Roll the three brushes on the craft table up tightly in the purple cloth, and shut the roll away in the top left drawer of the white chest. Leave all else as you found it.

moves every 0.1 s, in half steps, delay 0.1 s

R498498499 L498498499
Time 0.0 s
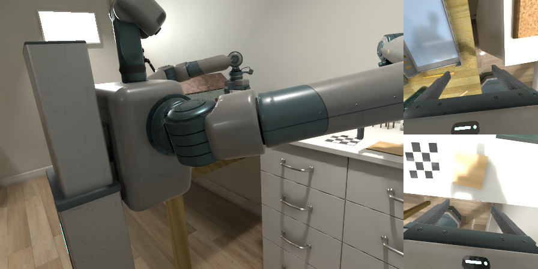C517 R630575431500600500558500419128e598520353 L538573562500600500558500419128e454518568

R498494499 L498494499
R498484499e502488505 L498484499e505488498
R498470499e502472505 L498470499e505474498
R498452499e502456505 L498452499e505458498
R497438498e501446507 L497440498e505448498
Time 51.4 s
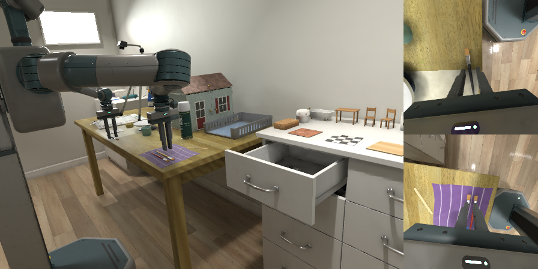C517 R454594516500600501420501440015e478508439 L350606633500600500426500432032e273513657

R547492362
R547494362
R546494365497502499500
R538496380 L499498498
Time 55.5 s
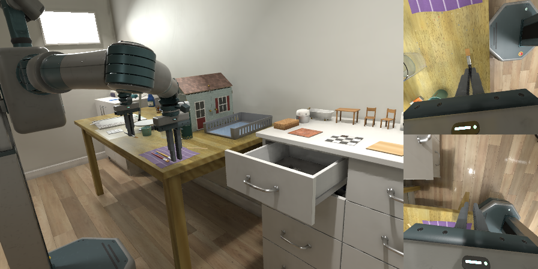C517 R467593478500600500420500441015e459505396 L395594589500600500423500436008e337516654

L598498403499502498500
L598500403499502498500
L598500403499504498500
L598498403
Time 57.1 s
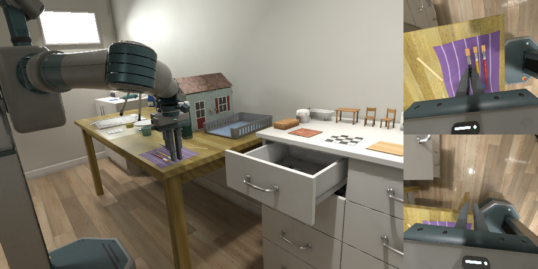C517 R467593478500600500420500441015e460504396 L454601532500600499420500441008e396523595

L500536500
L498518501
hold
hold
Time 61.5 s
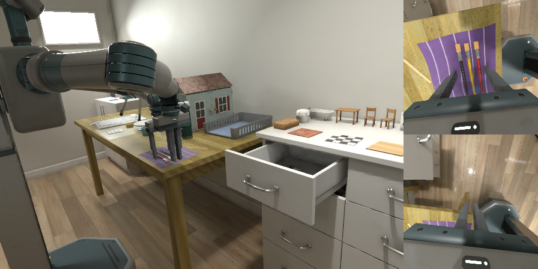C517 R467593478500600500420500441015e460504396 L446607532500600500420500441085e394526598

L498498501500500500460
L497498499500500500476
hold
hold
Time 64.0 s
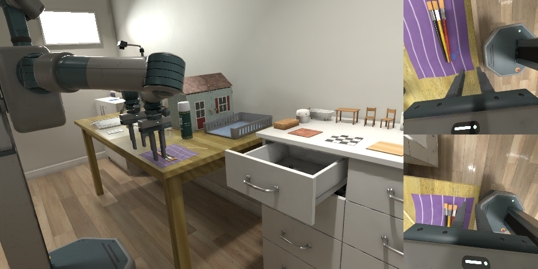C517 R447599501500600500420500441026e473511423 L414599545500600500420500441037e380523622

hold
hold
hold
R496496502
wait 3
R501512497 L498512496500500500489
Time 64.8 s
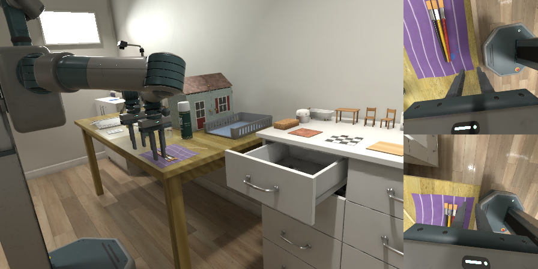C517 R447599501500600500420500441026e473510424 L414599545500600500420500441037e380523622

R503526494499500498500 L501526493
R504536491 L500536491
R503536494 L499536494
R501532497 L498532496
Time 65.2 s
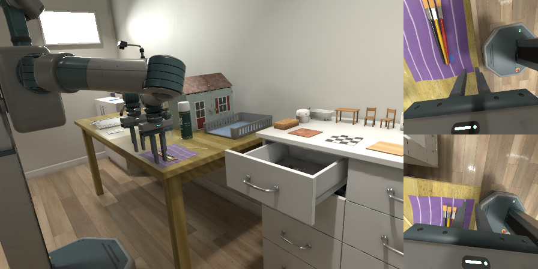C517 R448604500500600500420500441026e473513423 L415604544500600500420500441026e380526621

R499528498 L497528499
R497520499 L497518499
L498510501
hold
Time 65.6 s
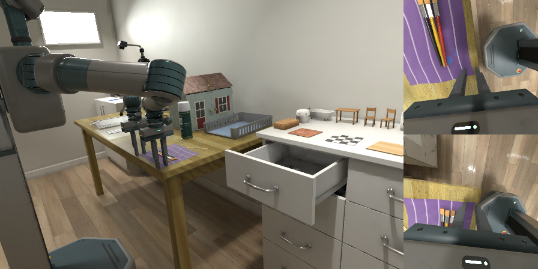C517 R448607500500600500420500441026e473515424 L415607544500600500420500441026e380528620

hold
hold
L498504501
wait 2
R497502499500498500474 L498504501500498500474
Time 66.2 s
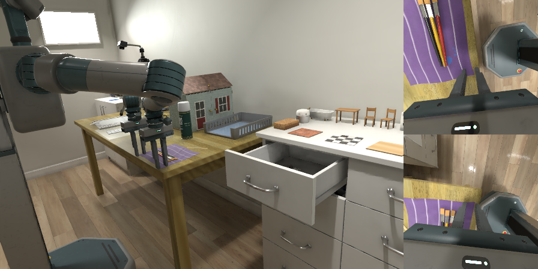C517 R448607500501600500420501441026e473515424 L415607544500600500420500441026e380528620

hold
R497502499
hold
hold
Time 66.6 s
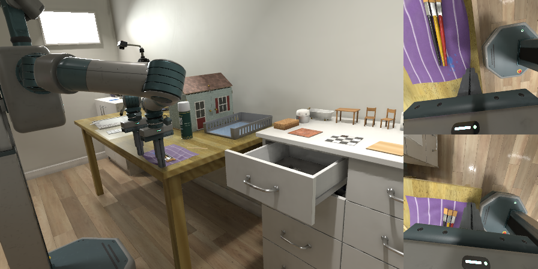C517 R448607500501600500420501440002e473515423 L415607544500600500420500440002e380528620

hold
R504482503e503486505 L502486504
R511466508499500503500 L509468509
R524456519493500508500 L522458520494500506500
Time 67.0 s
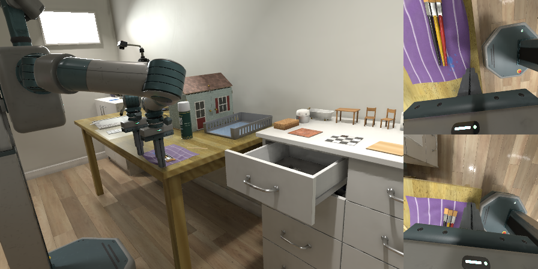C517 R448606500501600500420501440002e473515423 L415607544500600500420500440002e380528620

R532458526488502516500 L532458526489500513500
R540468533484500520500 L540468533484500522500
R544476536481500524500 L546476535481500524500
R543486534481500524500 L545486533481500524500
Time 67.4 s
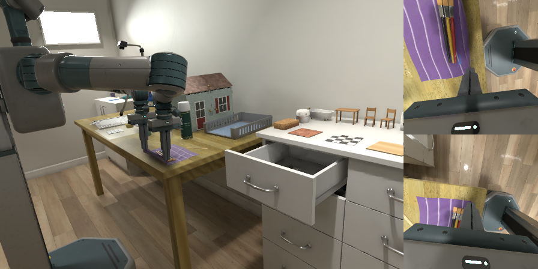C517 R454600504492599493420490441002e475510428 L421601549492599494420490440002e379525623

R540496533483500523500 L541496530482500521500
R537504530484500522500 L537504530483500523500
R534508530486500521500 L534510530484500520500e514514479
R530516527490500515500 L531516524488500516500
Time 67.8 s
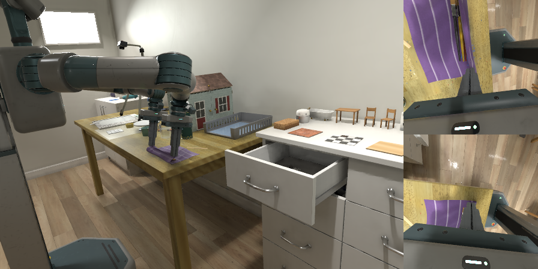C517 R461600510478596483423473443002e477510438 L428600554478596484423473442002e379526622

R525520521493500508500 L524520519
R514518513 L514518513
R507508505498500501500 L506510506500500500500
hold
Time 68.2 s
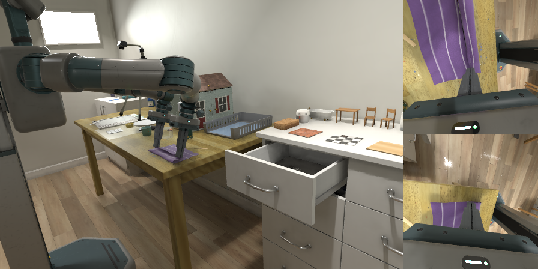C517 R465603513473594479425466444002e478512446 L432603557473594479425466444002e381528619

hold
L498498501
hold
R497498499500500500514 L498498501500500500514
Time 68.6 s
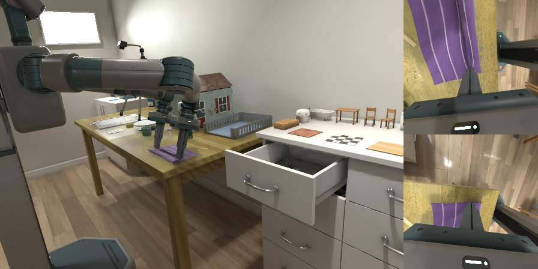C517 R466603513473594479425466444002e478513447 L432604557473594480425466444002e381528619

hold
hold
hold
R500498504 L501498502
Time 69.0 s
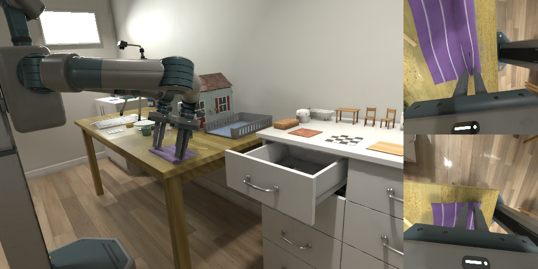C517 R465603513473594479425466444016e478513446 L432604557473594480425466444016e381528619

R514498513 L513498511
R526496523503500496500e503492523 L526494523502502499500
R538484529511500487500e503482510 L538482529510502488500
R547474536519500476500e502474495 L548474535517502477500
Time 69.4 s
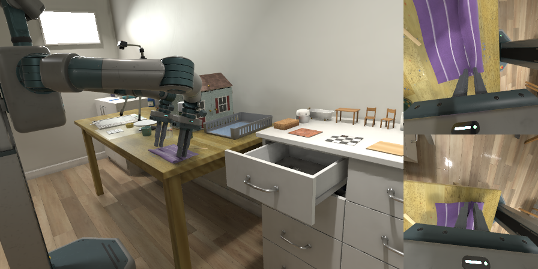C517 R469603516475595481424468443016e479511448 L436603560474595481424468444016e382527618

R560472545525500466500e500480482 L560472545525500466500
R568478552528502463500e500486491 L569478554528500463500
R568488552525502466500e500494496 L569488554524500464500
R557496544520500474500e500498500 L557496544517500473500
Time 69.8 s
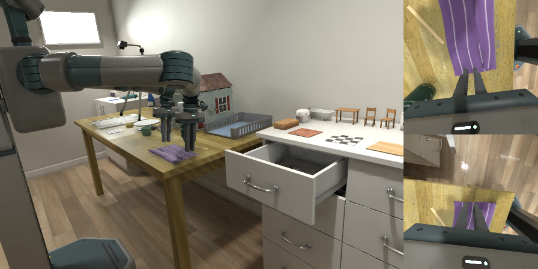C517 R478600523491599493420488441016e479509446 L445600567490599493420488441016e383521619

R536498529511500483500e500504504 L536498529511500483500
hold
hold
hold
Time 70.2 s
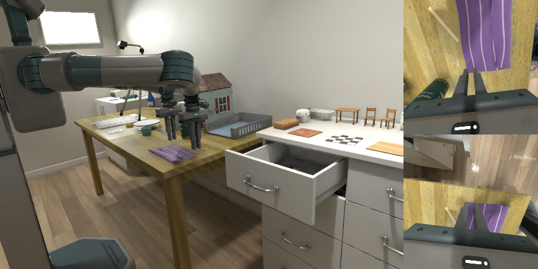C517 R485600527500600500419500441016e479508446 L452599571500600500420500441016e383519620

hold
R497510506500500500510 L495510507500500500510
R493522513 L493524513
R494530514500498500500 L491532514
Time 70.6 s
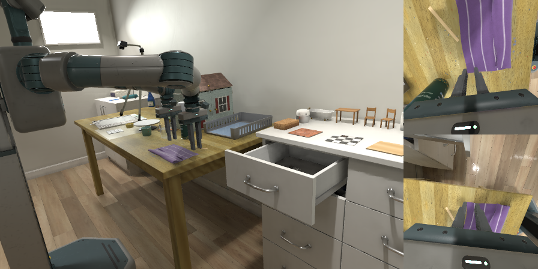C517 R484600528500600500419500441026e479509446 L451600572500600500419500441026e383519620

R495532512 L492534511
R497530506 L496530505
R496528502 L496528502
R497520499 L498520501
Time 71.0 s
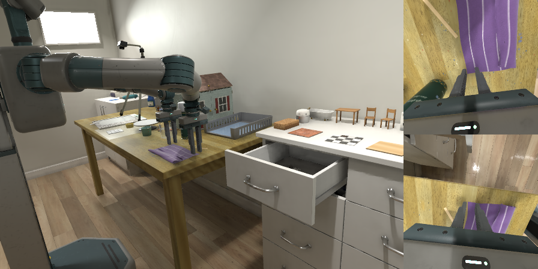C517 R484607530500600500420500440026e479512449 L451607573500600500419500441026e381523620

hold
hold
hold
R498504501500500500490 L498504501500498500490
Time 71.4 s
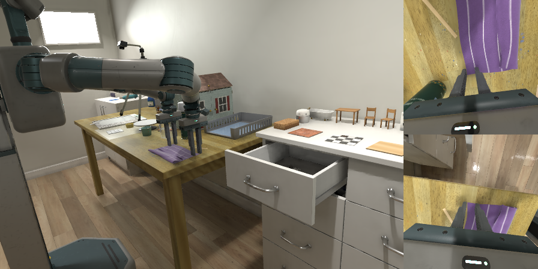C517 R484607530500600500420500440026e479513449 L451607573500600500419500441026e381524620

R498504501500500500490 L498504501500498500490
R498504501502500499492 L496504502500500500491
R498504501502500499492 L496504500500500500492
R498504501502502499493
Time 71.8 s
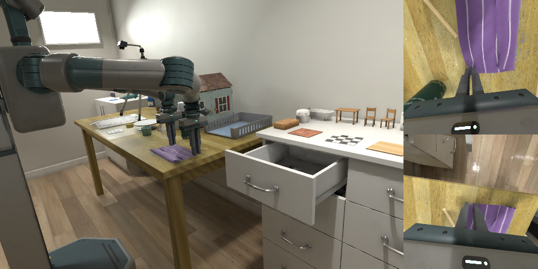C517 R484607530500600500420500440006e479513449 L451607573500600500420500440007e381524620

L496504500500500500495
R499504498500500500495
hold
hold
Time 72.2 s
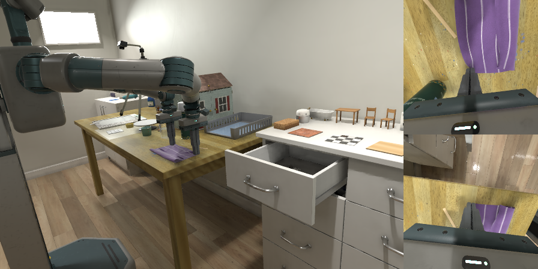C517 R484607530500600500420500440002e479513449 L451607573500600500420500440002e381524620

hold
R497504499
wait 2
R489478492 L487478493
R477454483 L474454485e498470513
R454432468 L453432466
R431424451e495462448 L428426450
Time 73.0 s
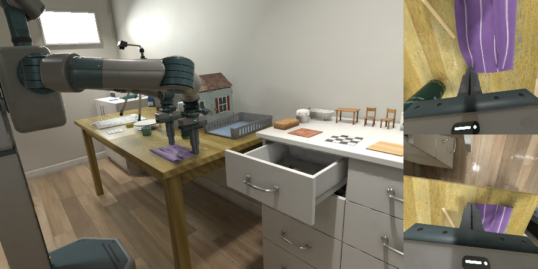C517 R483605529500600500420500440002e479512447 L450605573500600500420500440002e381522621

R413436438499500498500e492466438 L412436436502500499500
R404454431501500497500e489476436 L403454434502500499500
R404480431503500494500 L405478433504500495500
R407502432507500492500 L406502434507500492500
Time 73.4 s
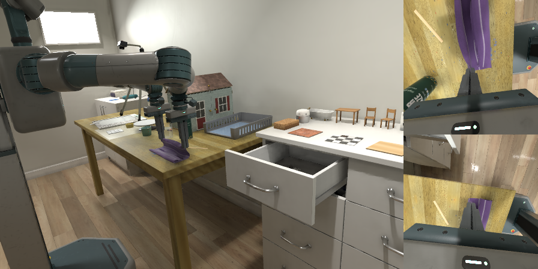C517 R471594520502600501420502440002e477506437 L437594563502600501420502440002e379516625

R415520439508500489500 L415520439510500488500
R424532447510500488500 L423532446509500486500
R435540455510500488500 L435540455509500486500
R444546462510500488500 L444546462508500489500
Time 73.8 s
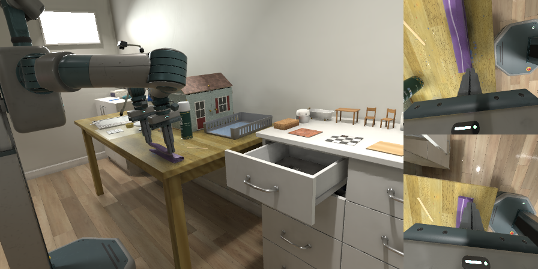C517 R457596509508600505420509440002e475508427 L423596553508600506420510440002e380518624

R455544470509500491500 L456546469507500492500
R465540478e492526489 L466542475
R480526488 L479526486503500496500
R488512495
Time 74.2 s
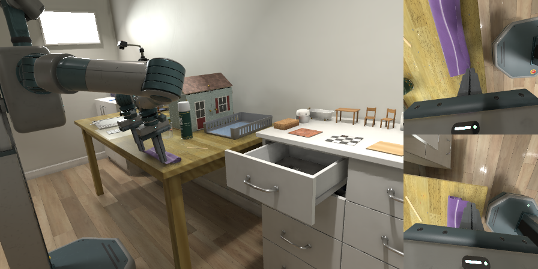C517 R449604504513599510421517441002e472514422 L416604547513599510421516441002e381524620

hold
L497500499
R497498499501500497500
hold
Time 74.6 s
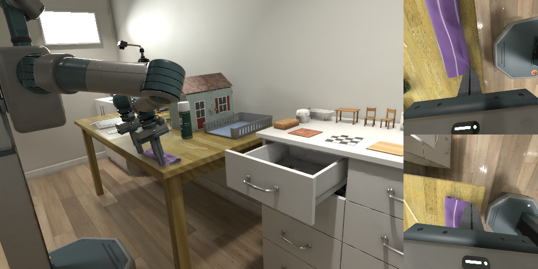C517 R448606503513599510421517441002e472515422 L415606547514599510421517441002e381526620

hold
hold
hold
R498498501500500500514 L498498501500500500514
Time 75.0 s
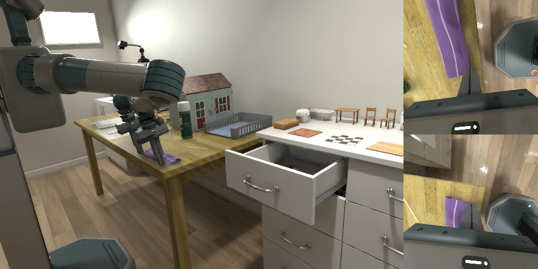C517 R448606503514598511421518441002e472515422 L415606546514599510421517441002e381526620

hold
hold
hold
R495490498498502501500 L493490499
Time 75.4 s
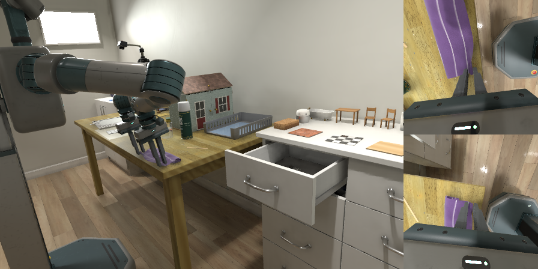C517 R448606503514598511421518441016e472515422 L415606547513599510421517441016e381526620

R490476494 L487476498
R498460496494502506500 L491458505496502505500
R517446502489500513500 L506444520490502512500
R542448519487500518500 L528448540486500516500
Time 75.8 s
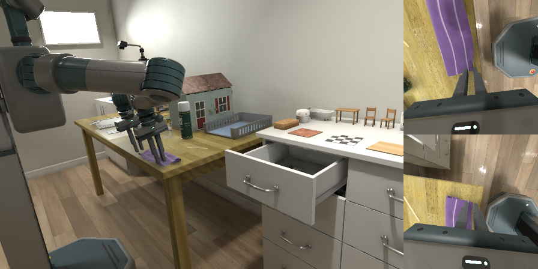C517 R448601502511599508420514441016e473512422 L414600547511599508420514441016e381522621

R566464535487500518500 L551466557487500518500
R574482545488500516500 L561484560488500516500
R565492540490500512500e515486546 L555494552490500512500
R545496530e512490535 L540496537
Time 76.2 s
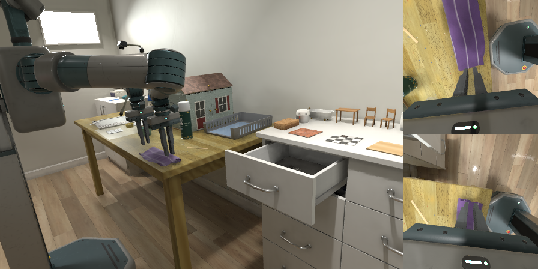C517 R458597507502600501420503441016e474508425 L422596555502600502420503441016e378519626

R524496515e506494520
R508496507500500500500e503498510
R501496502 L499498503500500500500
L498498501
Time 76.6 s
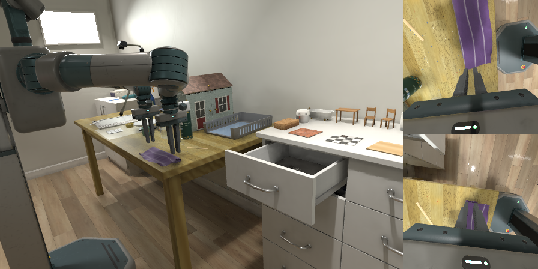C517 R463596510500600500419500441016e475507429 L426596559500600500420500441016e376518627

hold
hold
hold
R497498499500500500540 L497498499500500500540
R497498499500500500540 L498498501500500500540
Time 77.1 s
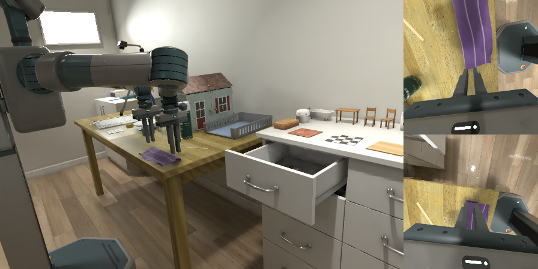C517 R463596510500600500419500441016e475507429 L426596559500600500420500440016e376518627

R498498501500500500536 L498498501500500500539
hold
hold
hold
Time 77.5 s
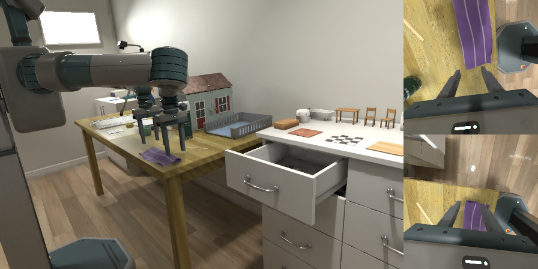C517 R463596510500600500419500441063e475507429 L426596559500600500420500441063e376518627

R495506498 L496506497
R490520494 L494522494
R486532491 L494536489e502518495
R489538492 L495542491
R493540495 L497540495
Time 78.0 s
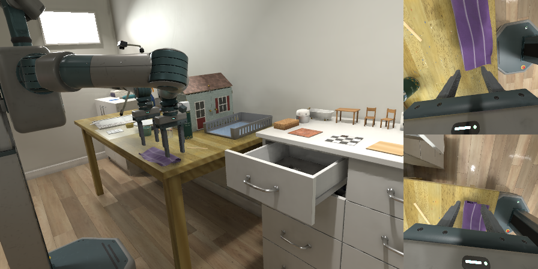C517 R462599510500600500420500441063e475508429 L425599558500600500420500440063e377520627

R496540497 L497540499
R497532499 L496532502
hold
R498506501
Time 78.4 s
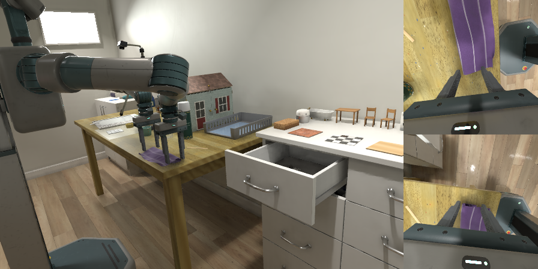C517 R461606509500600500419499441063e475512430 L425606557500600500420500441063e377524625

L497500499
hold
hold
hold
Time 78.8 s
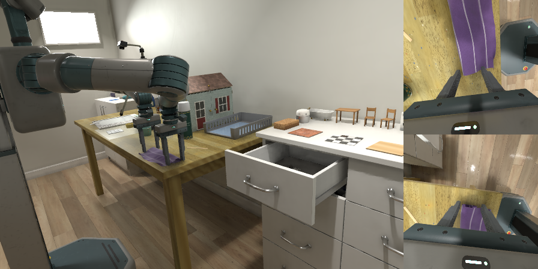C517 R461607509500600500419500441063e475512430 L425607557500600500420500441063e377524625

R497498499500500500460 L498498501499500498460
R497498499500500500460 L498498501499500498460
R497498499500500500460 L498498501500500500460
R497498499500500500490 L497498499500500500490
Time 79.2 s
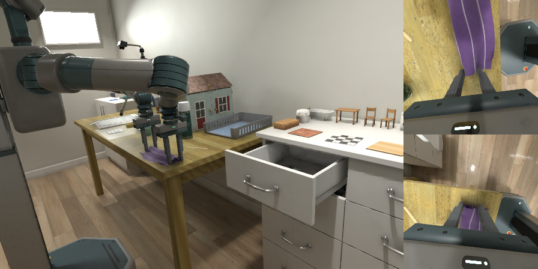C517 R461607509500600500420500441030e475512430 L425607558500600500420500441024e376524626

R498498501500500500490 L497498499500500500493
R498498501500500500490 L498498501500500500493
R496498502499500498494 L498498501
R496498502499500498495
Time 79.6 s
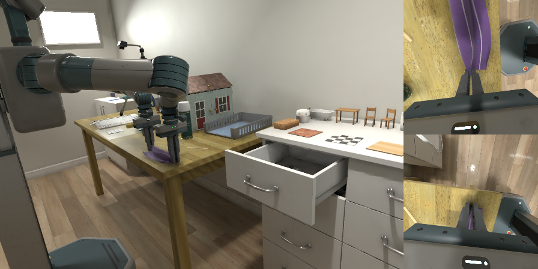C517 R461607509499600500420499441010e475512430 L425607557500600500420500441007e376524626

R497498499
hold
hold
hold
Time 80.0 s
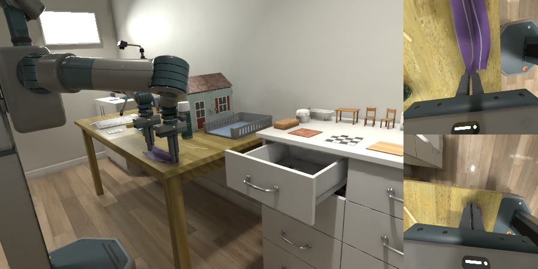C517 R461607509500600499419500441004e475512430 L425607557500600500420500441007e377524626

hold
hold
hold
hold
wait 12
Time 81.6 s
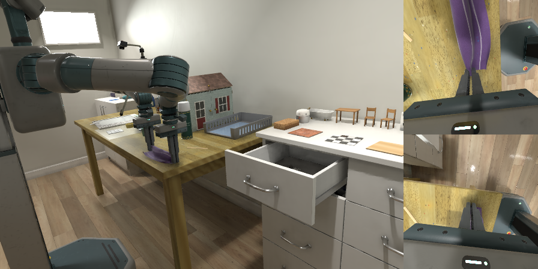C517 R461607509500600499420500441004e475512430 L425607557500600500420500441007e377524626

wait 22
R498494501 L498494501
R497476499 L498476501
R497454499 L496454502
R499434498502502499500e499466489 L501436506502502499500
R498426501502508499500 L508428511502508499500
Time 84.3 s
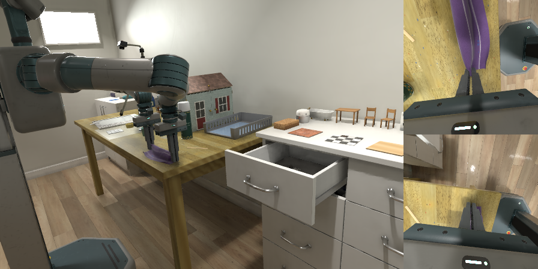C517 R461603509500600500419500441004e475510429 L425603558500600500420500441007e377521626

R491428496500524500500 L532428526500524500500
R481434494500542500500 L557434540500542500500
R475440495500556500500 L578438549500556500500
R470444498500560500500 L590442550500562500500
